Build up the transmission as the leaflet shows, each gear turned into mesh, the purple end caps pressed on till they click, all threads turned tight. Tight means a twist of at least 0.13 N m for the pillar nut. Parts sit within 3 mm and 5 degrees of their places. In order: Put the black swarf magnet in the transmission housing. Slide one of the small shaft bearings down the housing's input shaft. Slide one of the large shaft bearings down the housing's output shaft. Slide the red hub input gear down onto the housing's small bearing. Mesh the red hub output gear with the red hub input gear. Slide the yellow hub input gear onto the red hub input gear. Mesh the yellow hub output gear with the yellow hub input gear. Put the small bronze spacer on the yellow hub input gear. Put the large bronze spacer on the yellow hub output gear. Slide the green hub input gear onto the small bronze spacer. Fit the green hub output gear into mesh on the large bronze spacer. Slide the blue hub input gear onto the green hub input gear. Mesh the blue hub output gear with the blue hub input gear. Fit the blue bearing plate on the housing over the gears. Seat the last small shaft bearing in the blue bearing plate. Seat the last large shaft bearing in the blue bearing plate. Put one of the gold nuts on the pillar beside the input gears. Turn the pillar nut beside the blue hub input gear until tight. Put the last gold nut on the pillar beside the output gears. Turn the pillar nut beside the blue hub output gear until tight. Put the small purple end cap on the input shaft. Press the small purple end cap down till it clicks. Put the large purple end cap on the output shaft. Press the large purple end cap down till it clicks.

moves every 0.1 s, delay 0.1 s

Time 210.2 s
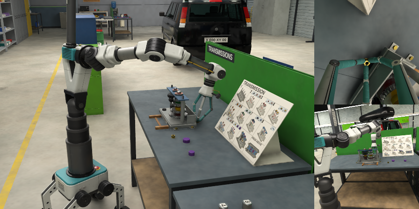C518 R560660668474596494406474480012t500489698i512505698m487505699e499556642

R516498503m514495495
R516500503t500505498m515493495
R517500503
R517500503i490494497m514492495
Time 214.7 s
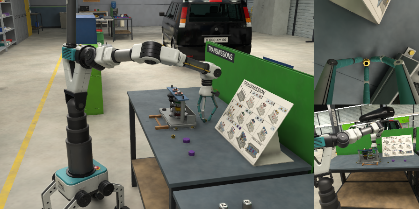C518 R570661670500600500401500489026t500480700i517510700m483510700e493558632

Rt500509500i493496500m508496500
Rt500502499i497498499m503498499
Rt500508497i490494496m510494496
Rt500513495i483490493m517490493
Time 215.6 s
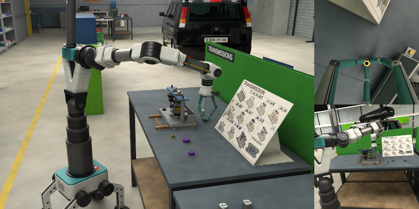C518 R570661670500600500401500490011t500488698i511506699m490506699e493558632

hold
R496486501500497500500
R494474503500492500500
R490463506500483500500
R485460509500473500500
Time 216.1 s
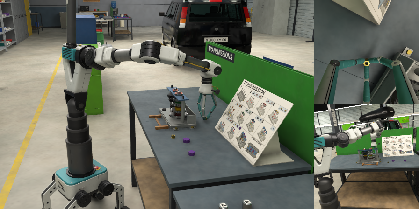C518 R569657670500600500401500485011t500488698i511506699m490506699e492558632

R481461513500464500500
R479463515500459500500
R477465516500456500500
R477467516500455500500
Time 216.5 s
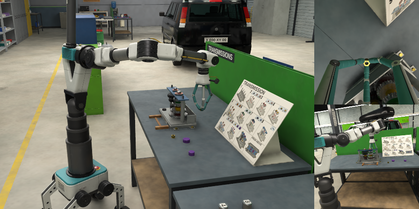C518 R564645675500600500415500448011t500488698i511506699m490506699e489555628

R477467516500455501500
R478467516500455501500
R478467516500455501500
R477469516500454500500
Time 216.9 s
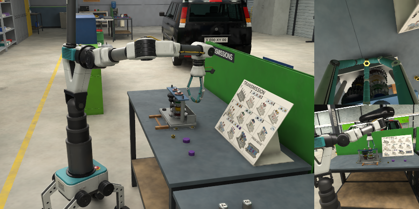C518 R558635680500600500451500413011t500488698i511506699m490506699e486553626

R477471516500454500500
R477474517500453500500e498501497
R477477518500452500500
R477480518500452500500
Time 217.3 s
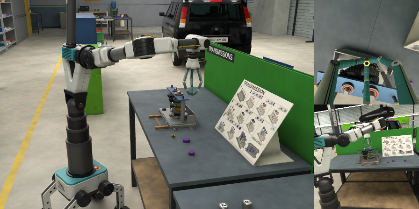C518 R551625686500600500502500400011t500488698i511506699m490506699e485551625

R476482518500452500500
R476482518500451501500
R476483518500451501500
R477484518500451501500
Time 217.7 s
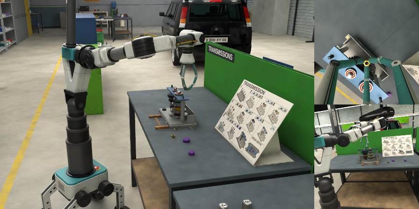C518 R544620692500600500554500416011t500488698i511506699m490506699e484551624

R476486517500451500500
R477487518501451500500
R476488518501450500500
R476489518500450501500
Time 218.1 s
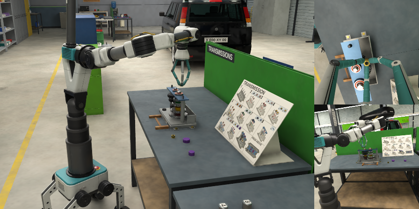C518 R536615698500600500593500464011t500488698i511506699m490506699e484549625

R476489518500450501500
R476490518500451500500t500514495m521489491
R478494517500453500500
R479498516500457500500
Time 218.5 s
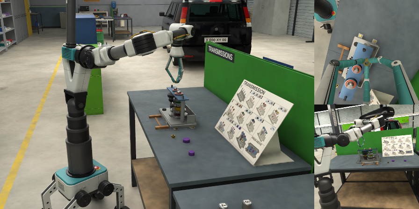C518 R528612704500600500598500519011t500488698i511506699m490506699e485547627

R483502513500465500500
R487505510501475500500
R492504505501485500500
hold
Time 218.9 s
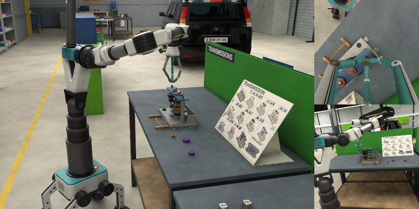C518 R524614708500600500587500549011t500488698i511506699m490506699e486546628

R498500501
hold
hold
hold
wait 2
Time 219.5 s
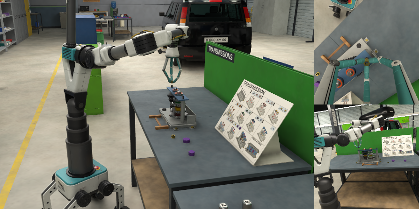C518 R524614708500600500585500552011t500488698i511506699m490506699e486547627

R499499500
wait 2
R499499500499486500500
R499500500499474500500
R500503500500474500500
R500507499500484500500
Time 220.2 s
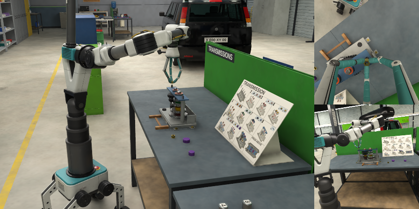C518 R524615708500600500576500565011t500488698i511506699m490506699e486547628

R500510498
R499511499
R499511500
R498510500
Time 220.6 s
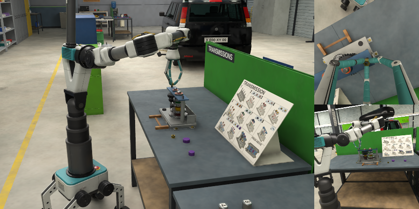C518 R524618708500600500569500572011t500488698i510506698m490506699e486549627

R498510500500500500500
hold
R499507500i482490493
R499506500
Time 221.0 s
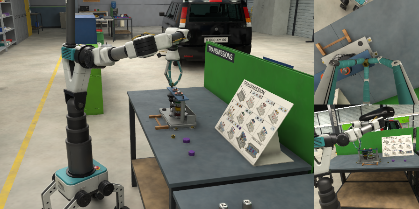C518 R524619708500600500569500572011t500487698i509506697m489506699e487550627

hold
hold
R499505500500522500500t500517494i480489492m524488489e501507499
R499505500500544500500t500518494m525488489e500505498
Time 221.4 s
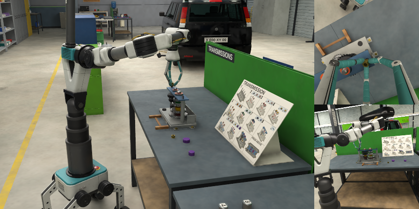C518 R524619708500600500569500572011t500487698i509506697m489506699e487550627

R499505500500561500500i479489492e499501499
R499504499499567500500i477489491m523486489e498497499
R499500499499569500500e498495500
R499498499500570500500i474490489m520485490
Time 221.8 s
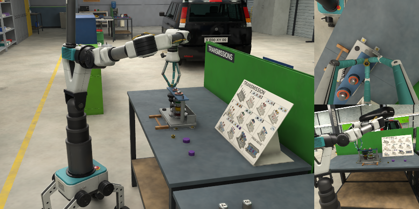C518 R524621708500600500599500517011t500488698i512505699m492507698e486550627

R499498499500570500500
R500498499500570499500
R500498499500570499500i473491489m519484490
R500498499500570499500
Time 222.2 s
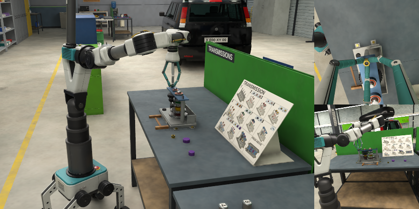C518 R524621708500600500582500443011t500487699i512505699m492507698e486547627

R500498499500570500500
R500498499500570500500
R500498499500570500500i476491490
R500498499500570499500
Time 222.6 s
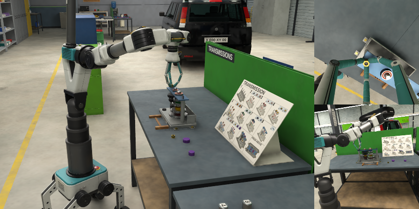C518 R524621708499600500518500402011t500487699i510506699m490505699e484543628

R499498499499570499500
R499498499499570499500t500518493i479489490m524487489
R499498499499570500500
R499498499500570500500
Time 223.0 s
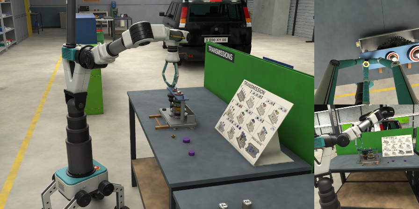C518 R524621708500600500444500417011t500487698i508507699m488505699e482536630

R500498499500570500500
R500498499500570499500
R500498499499570499500i480487490m525487489
R499498499499570499500
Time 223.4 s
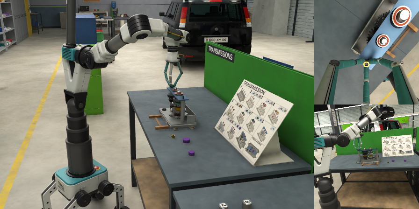C518 R524621708500600500402500480011t500488698i508507699m488506699e479528633

R500498499500570500500
R500498499500570500500i480485490
R500498499500570500500
R500498499499570500500e491476519
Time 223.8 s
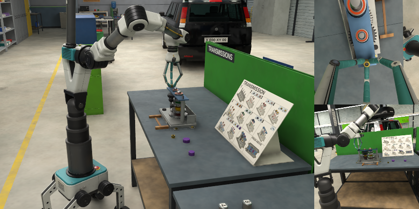C518 R524621708500600501416499555011t500489698i510507699m489507699e475519638

R500498499499570500500t500515495i478485489m524484489e494484513
R500498499500570499500e498493506
R500498499500570499500i476486489m523483489e501500500
R500498498500566500500t500512496i482490492m517487492
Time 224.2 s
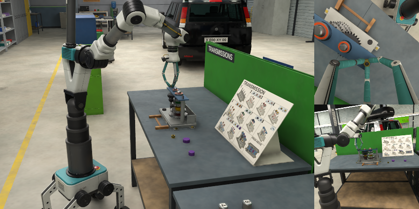C518 R524621708500600500479500598011t500488698i511506699m491508699e473512643

R500497498500548500500t500504499i493497498m505496498e499496504
R500497498500528500500t500499500i500501500m499500500
R499496498i500501500m498500500
R499496498500500500500t500498500i500501499m497500500
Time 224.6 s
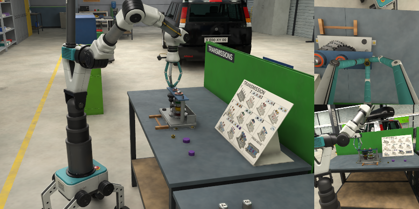C518 R524621708500600500529500596015t500487698i514507700m490509699e472511644

R499497499500478500500t500497500m497501500
R499498500500456500500i500501499m497501500
R499499500500439500500
R499498499500432499500
